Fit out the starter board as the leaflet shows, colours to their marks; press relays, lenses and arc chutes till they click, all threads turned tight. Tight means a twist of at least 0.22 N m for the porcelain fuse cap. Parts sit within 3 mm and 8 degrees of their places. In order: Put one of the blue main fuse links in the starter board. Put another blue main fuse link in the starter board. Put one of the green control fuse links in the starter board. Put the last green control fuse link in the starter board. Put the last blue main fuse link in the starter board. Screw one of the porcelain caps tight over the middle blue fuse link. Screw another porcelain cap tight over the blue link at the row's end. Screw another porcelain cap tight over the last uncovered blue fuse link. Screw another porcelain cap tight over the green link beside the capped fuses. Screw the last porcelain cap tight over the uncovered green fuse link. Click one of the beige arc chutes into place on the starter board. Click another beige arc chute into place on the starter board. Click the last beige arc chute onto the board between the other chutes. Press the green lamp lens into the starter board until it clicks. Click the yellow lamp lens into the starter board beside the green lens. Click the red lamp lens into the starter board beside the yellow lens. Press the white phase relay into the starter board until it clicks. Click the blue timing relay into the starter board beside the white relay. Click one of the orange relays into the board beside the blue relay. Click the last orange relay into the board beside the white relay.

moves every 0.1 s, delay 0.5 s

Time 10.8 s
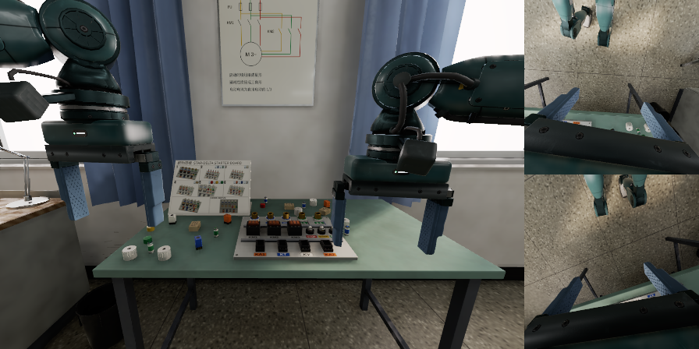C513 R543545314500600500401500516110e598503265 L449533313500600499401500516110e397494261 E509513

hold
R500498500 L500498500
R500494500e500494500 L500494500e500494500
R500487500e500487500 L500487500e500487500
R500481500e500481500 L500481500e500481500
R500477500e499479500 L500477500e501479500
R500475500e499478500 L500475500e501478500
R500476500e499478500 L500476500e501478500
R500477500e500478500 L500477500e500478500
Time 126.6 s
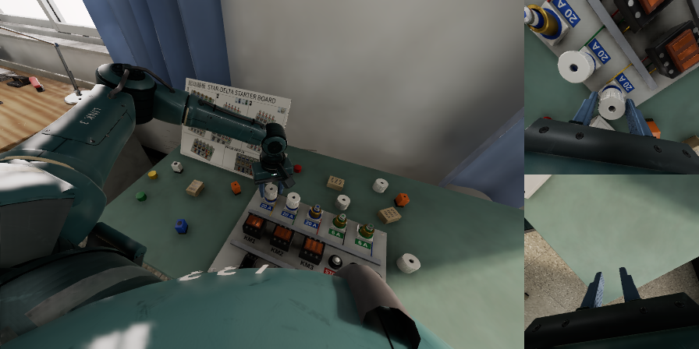C547 R630600243500600500571500570029e619546168 L507630345500600500405500469048e439541335 E525547

L500500500500498500490
L500500500500504500490
L500500500501524500490
L500500500501546500500e500499500
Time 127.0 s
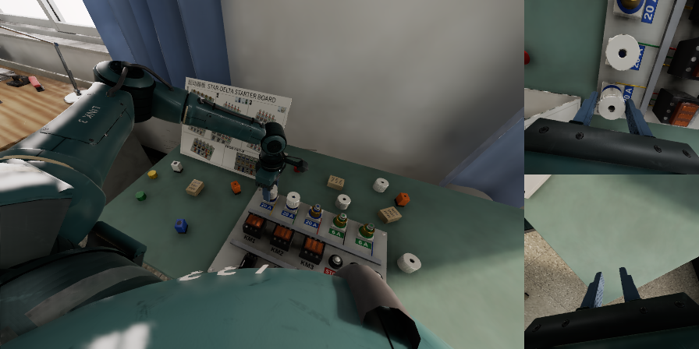C547 R630599243500600500571500570029e619546168 L507629345500600500460500408044e439541335 E525547

L500500500501558500500
L500500500502560500500e500498500
L500500500502560500500
L500500500502561499500e499497500
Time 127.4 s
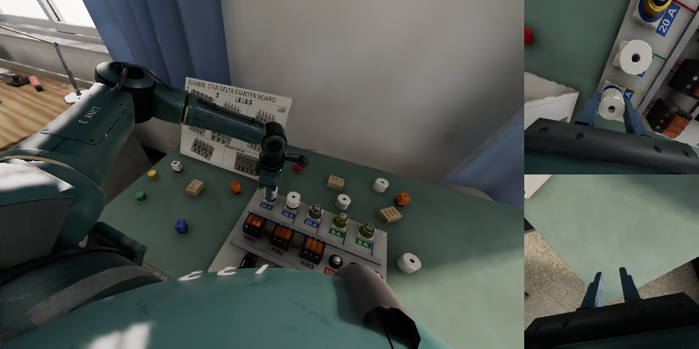C547 R630599243500600500571500570029e619546168 L507629345500600500471500404039e439541335 E525547

L500500500502560499500
L500500500502561499500
L500500500501560499500e498498500
L500500500501561499500
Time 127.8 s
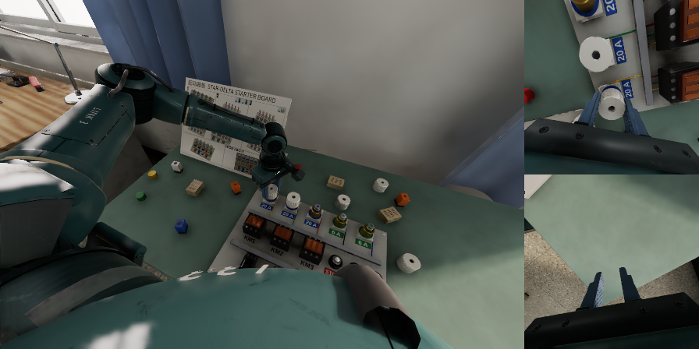C547 R630600243500600500571500570029e619546168 L507630345500600499414499449039e439541335 E525547

L500500500501560499500e499497500
L499500500501561499500
L499500500501560499500
L499500500501560499500e499499501
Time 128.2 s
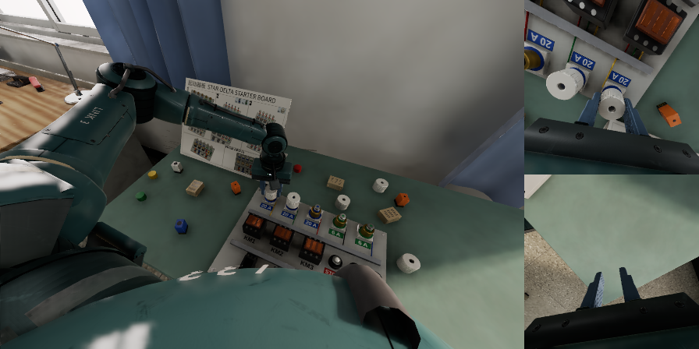C547 R630600243500600500571500570029e619546168 L507630345500600499405500532039e440541335 E525547

L499500500501560499500
L499500500502561499500e500498501
L499500501502560499500
L499500501502561499500e500499501
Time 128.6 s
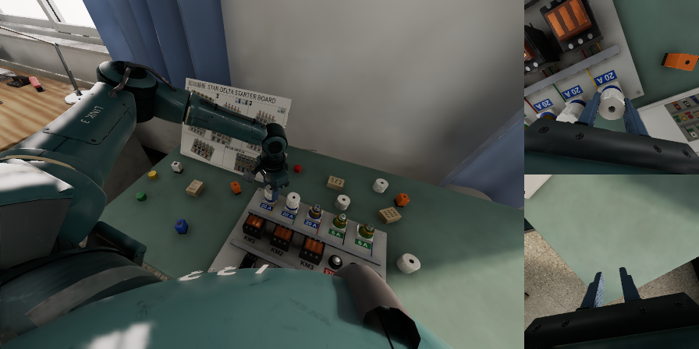C547 R630600243500600500571500570029e619546168 L507630345500600499464501593039e440541335 E525547

L500500501502560499500
L500500501502560499500e498498500
L500500501502560499500
L500500501502561498500e497498500
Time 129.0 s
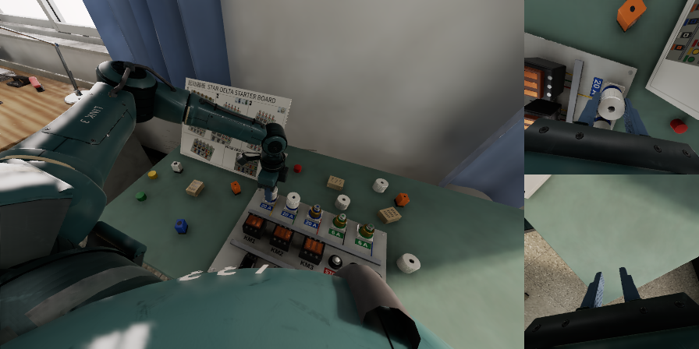C547 R630600243500600500571500570029e619546168 L507630345500600499547501588039e440541335 E525547

L500500501502560498500
L500500501502561498500e498497500
L500500501501560499500
L500500501501556499500
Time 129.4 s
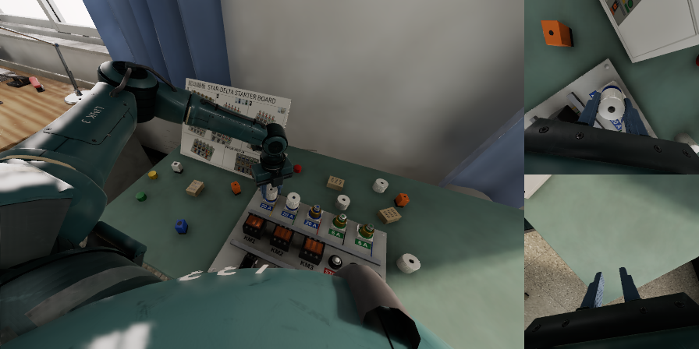C547 R630600243500600500571500570029e619546168 L507631345499600499598501522039e441541336 E525547

L500500501501536499500
hold
hold
hold
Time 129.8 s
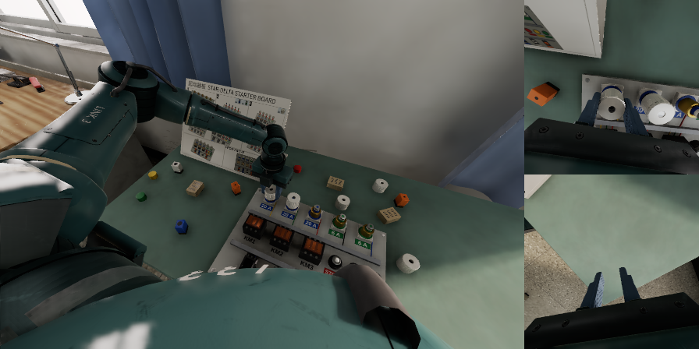C547 R630601243500600500571500570029e619546168 L507631345499600499580500440039e441540336 E525547

L500500500501500499510
L500500500501500499509
L500500500500500499500
hold
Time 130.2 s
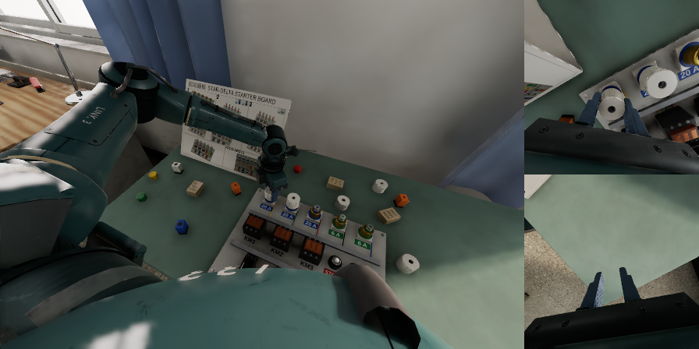C547 R630601243500600500571500570029e619546168 L507632345499600499538500407039e441541336 E525547

L500501500500488500500e501498501
L500501499500465500500
L500501500499448500500
L500501500499443500500e499501500
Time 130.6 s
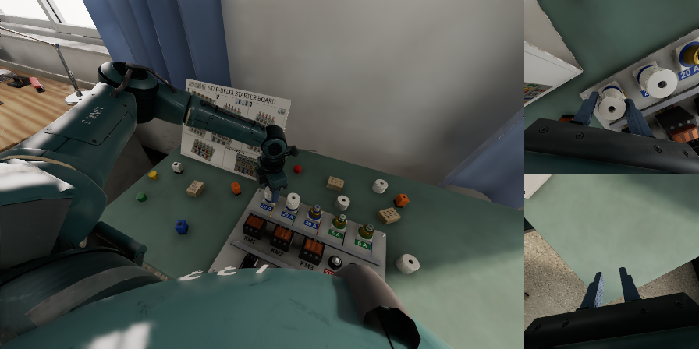C547 R630601243500600500571500570029e619546168 L507632345500600500538500407048e440541336 E525547

L500500500499442500500
L500499500499441500500e500498501
L500500500499442500500
L500500500500442500500
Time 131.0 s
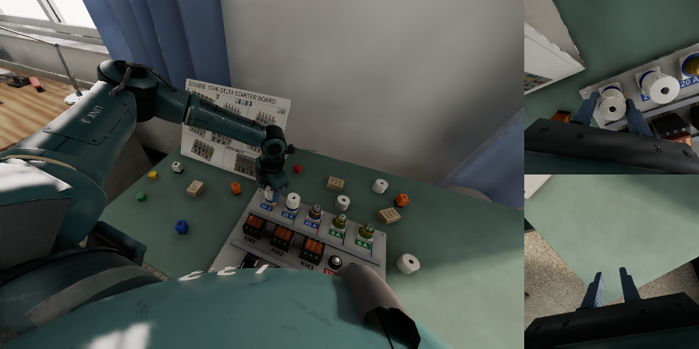C547 R630601243500600500571500570029e619546168 L507631345500600500557500418048e440540336 E525547

L500500500500442500500e499500501
L500500500499441500500
L501500500499441499500e500499501
L500500500499441500500
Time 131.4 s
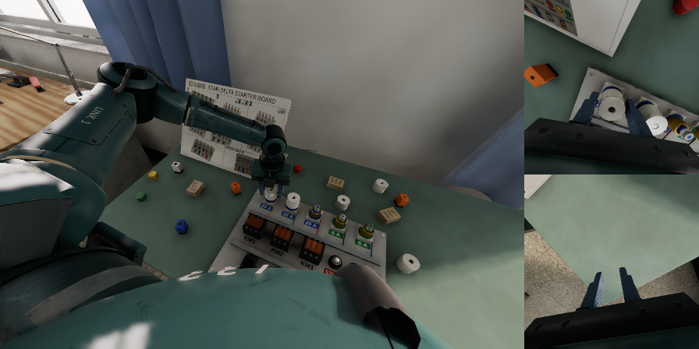C547 R630600243500600500571500570029e619546168 L507631345500600499599500486048e440541336 E525547

L500500500499442500500
L500501499499442500500e500499501
L500500500499441500500
L500499500499441500500
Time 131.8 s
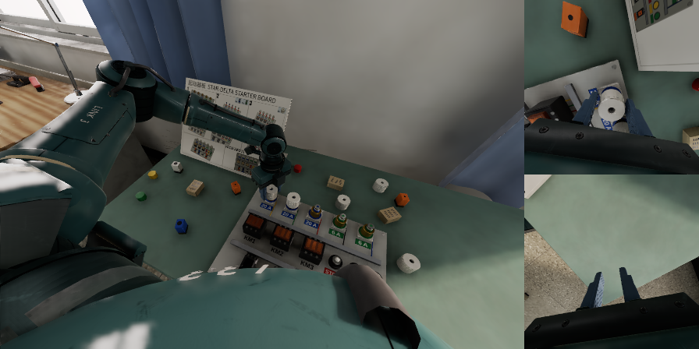C547 R630600243500600500571500570029e619546168 L507631345500600500576500564048e440541336 E525547

L500500500499454500460
L500501500500477500460
L500500500500494500460
L500500501500499500490
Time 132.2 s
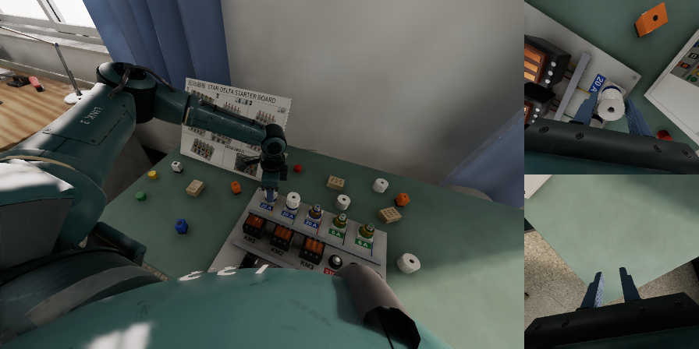C547 R630600243500600500571500570029e619546168 L507631345500600500503500600048e440541336 E525547

L500500501501512500490
L500500501501534500490e501496501
L500500501501549500500
L500500501501555500500
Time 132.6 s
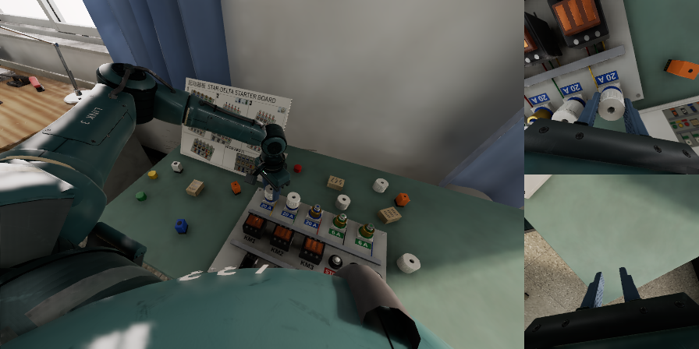C547 R630600243500600500571500570029e619546168 L507631345500600500444500583039e440541336 E525547

L500500501502556500500e500498500
L500500501502556500500
L500500501502556499500
L500500501502556499500e499498501
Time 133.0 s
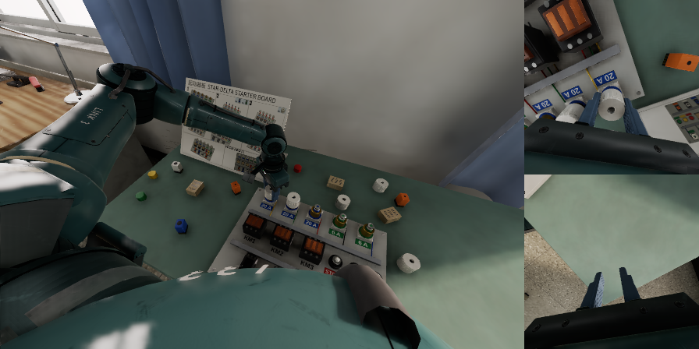C547 R630600243500600500571500570029e619546168 L507631345500600499462501592038e440541336 E525547

L500501501502556499500
L500501501502555499500
L500501500502556498500e498499501
L500501500502555498500
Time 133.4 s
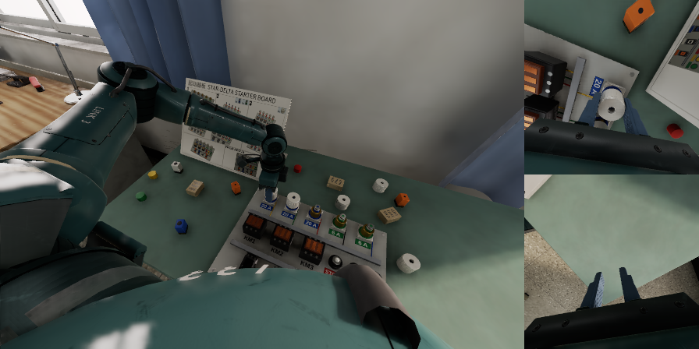C547 R630600243500600500571500570029e619546168 L507631345500600499539501592038e440541336 E525547

L500501500502544498500
L500500500501522498500
L500500500501508498500
hold
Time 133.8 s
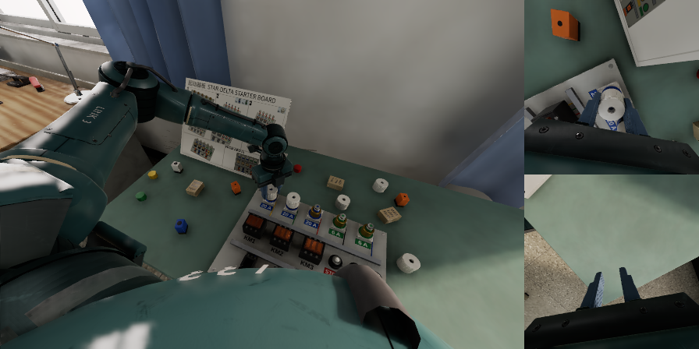C547 R630600243500600500571500570029e619546168 L507631345499600498593502536038e441541336 E525547

hold
L500501500501502498514
hold
hold
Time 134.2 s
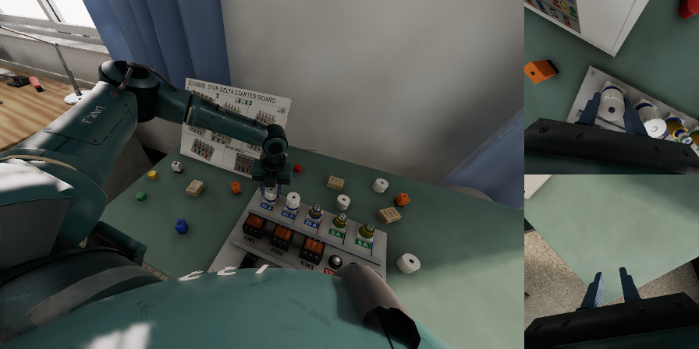C547 R630600243500600500571500570029e619546168 L507631345499600499598501480038e441541336 E525547

L500500500
hold
hold
R495501507500496500533 L500490500
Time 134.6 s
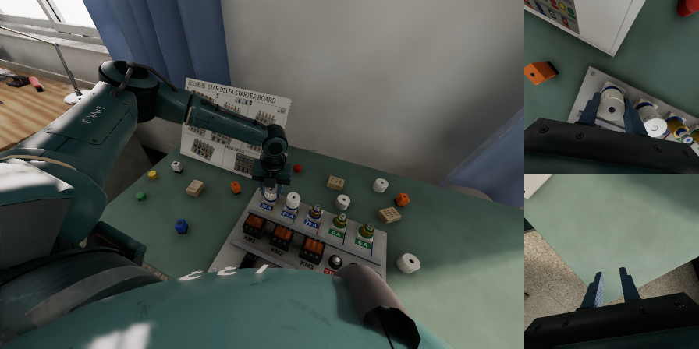C547 R630600243500600500571500570029e619546168 L507631345499600500598501479042e441541336 E525547

R490503516500492500500 L500477500e496485499
R483505527500487500500 L500461500e493477498
R477507535500482500500 L500450499e492475497
R471508543500477500500 L499443499e488473495
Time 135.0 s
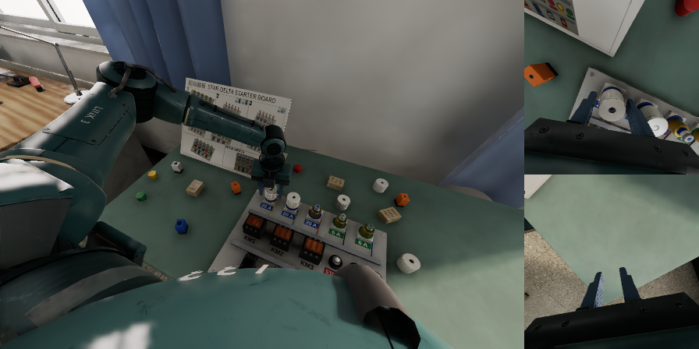C547 R630600243500600500571500570029e619546168 L507631345501600500597499478052e440541336 E525547

R468510549500475500500 L496445499e488475494
R467510551501474500500 L485456498499498501500e480481492
R466510552501473500500 L472468498499495501500e469486489
R466510552501473500500 L455484496499492500500
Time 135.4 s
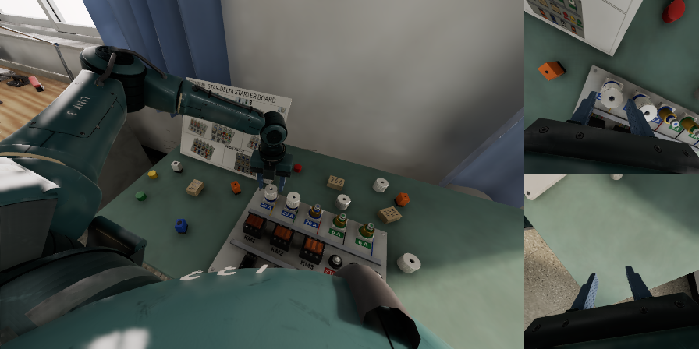C547 R625601251500600500561500580054e622544174 L507620345501600500597499478052e438535335 E525547

R466509553501474500500 L442495495500490500500
R466509552500474500500 L436501494500489500500
R466509552500474500500 L436501494499489500500
R467510552501474500500e481500561 L436502494499488500500
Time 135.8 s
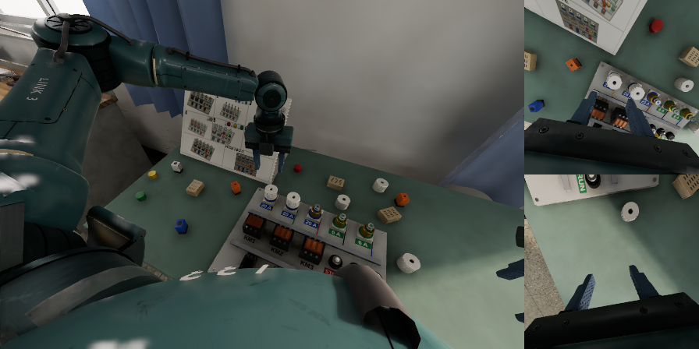C547 R612605271500600500528500596062e630536196 L503599345500600500598500480052e432525333 E525547

R467510552501474500500 L435502495500488501500
R467510552501473500500 L434501495500489501500
R466510553501473500500 L434501495500489500500
R467510552501474500500 L438501495500489500500
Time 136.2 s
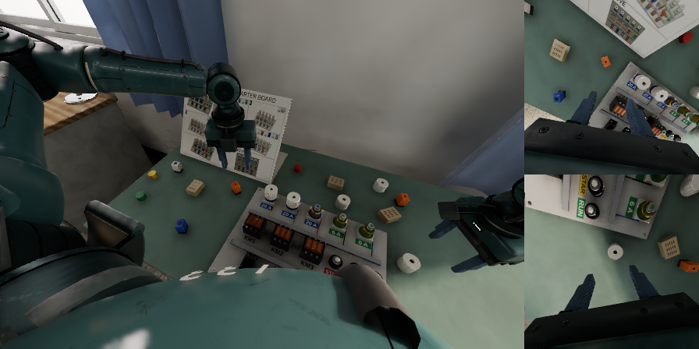C547 R597610293500600499490501600062e629532225 L479596343501600500600499494052e410526324 E525547

R469509550501475500500 L445502496500490501500
R472509545501477500500 L455503497499492501500
R476510539501480500500 L464505498499494501500e490517472
R483514529501485500500 L478508498500496501500
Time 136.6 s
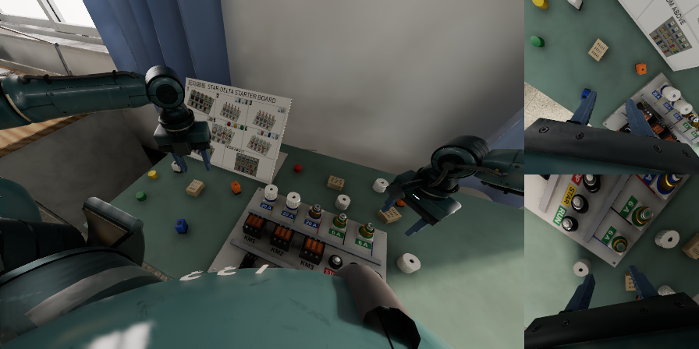C547 R583614314500600499453501588062e620534249 L452596341501600500599499511052e388535306 E525547

R490518520501491500500 L490510500
R496518511501495500500 L497508500
R499514505
R501507501
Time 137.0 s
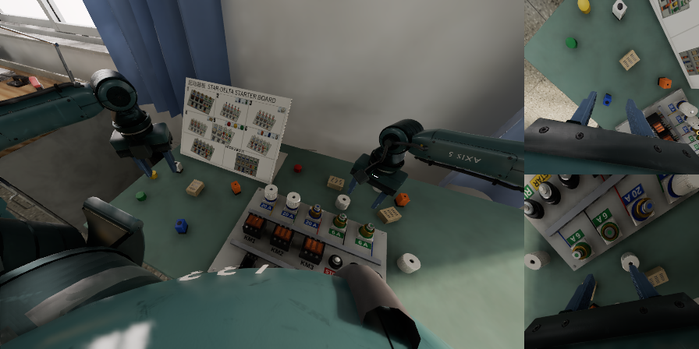C547 R570618334500600500426500567062e605540268 L431597339501600500597499524052e378545287 E525547

R501503500
hold
hold
hold
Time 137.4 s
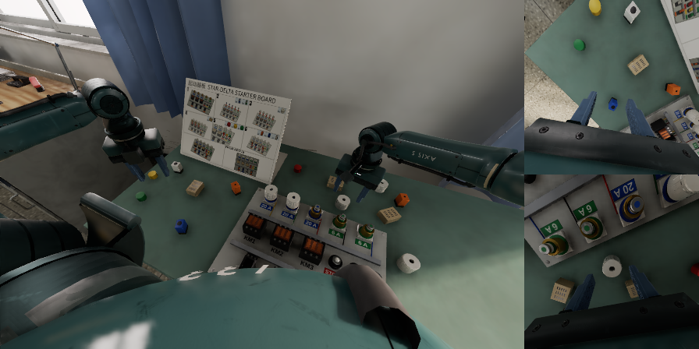C547 R566626341500600500418500557062e595546275 L426601339500600500596500526052e376548282 E525547

R500507500500500500490
R500515501
R500522501
R501523501
R501518500
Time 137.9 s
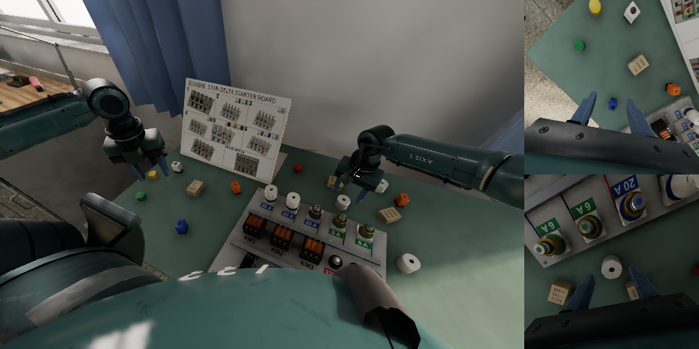C547 R566627341500600500418500557062e594547275 L426600339500600500596500526052e376548282 E525547

R500513500
hold
hold
R501500500
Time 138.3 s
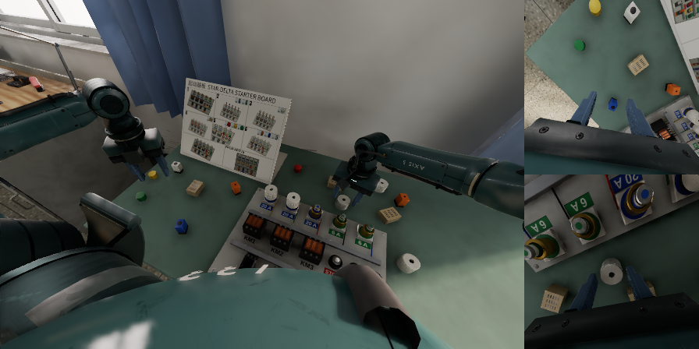C547 R566633341500600500418500558052e593551276 L426600339500600500596500526052e376548282 E525547

R501500500500500500460
R500500500500500500460
R500500500500500500460
R500500500500500500460
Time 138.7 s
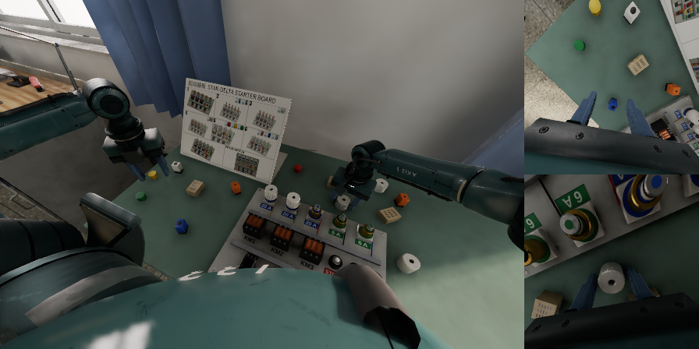C547 R566638341500600500418500557052e591554276 L426600339500600500596500526052e376548282 E525547

hold
hold
hold
hold
